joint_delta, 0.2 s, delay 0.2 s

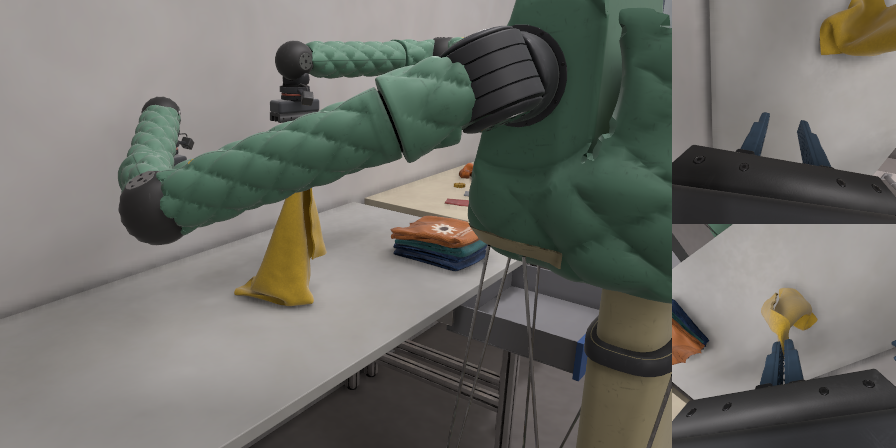R joints 89 28 -88 111 89 -91 -83, 678 32 1175, 0 0 -100, 24 97 0, 4. L joints 62 38 -59 87 66 -100 -49, 880 260 1055, 0 0 -100, -100 0 0, 40. Torso joints 839. Base. Camera -353 1113 1473, 61 -73 -31, -77 -64 0

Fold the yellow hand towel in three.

R474510486547470512641499 L493477493497487506518500 B500500500
